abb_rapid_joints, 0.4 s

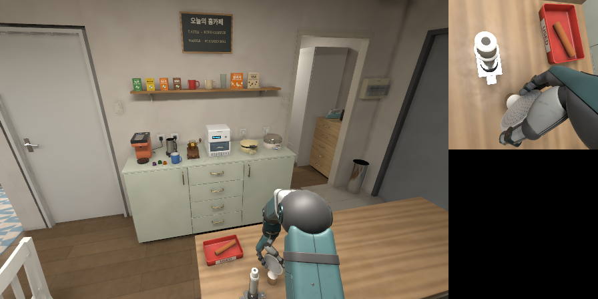R joints 18 41 95 43 -57, 523 -173 116, -46 -38 -80, 62 51 -60, 75, tips 15 2 125, 21 86 127, 4 99 125. Torso joints 748. Base. Camera 30 151 856, 90 -21 -39, -23 -97 0
MoveAbsJ [18.1,41.3,94.9,43.5,-57.4], vmax, fine, tool0;
g_MoveTo 75.5;
Set_thumb [15.5,2.0,125.3];
Set_index [21.0,86.4,126.6];
Set_middle [3.6,98.5,125.4];
Set_torso [747.6];
Set_base [0.0,0.0,0.0];

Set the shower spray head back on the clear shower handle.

MoveAbsJ [17.8,36.8,95.3,47.6,-58.7], vmax, fine, tool0;
g_MoveTo 51.3;
Set_thumb [15.5,23.9,123.9];
Set_index [20.5,76.8,125.7];
Set_middle [4.6,83.3,125.0];
